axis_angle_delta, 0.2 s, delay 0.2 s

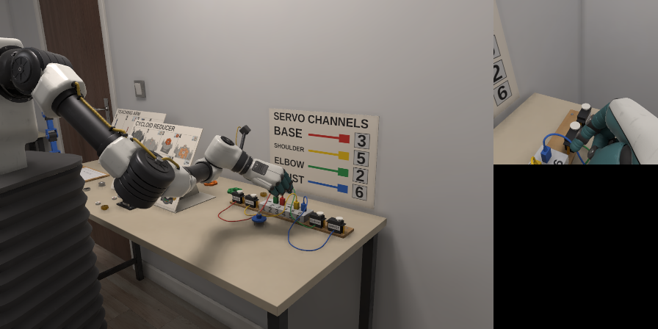R 405 -616 116, 58 -23 -78, -25 -96 10, 13, tips 15 27 124, 15 66 125, 7 44 74, -10 40 66, -21 39 59. Base. Camera -613 -915 492, 89 36 -27, 37 -93 -4

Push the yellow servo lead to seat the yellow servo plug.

position: -0.9 3.4 2.3; rotation: -0.34 0.70 0.62 9.3; gripper: 1.3; thumb: 0.0 0.0 0.0; index: 0.0 0.0 0.0; middle: -0.1 -0.1 0.1; ring: 0.0 0.0 0.0; little: 0.0 0.0 0.0
base: 0.0 0.0 0.0
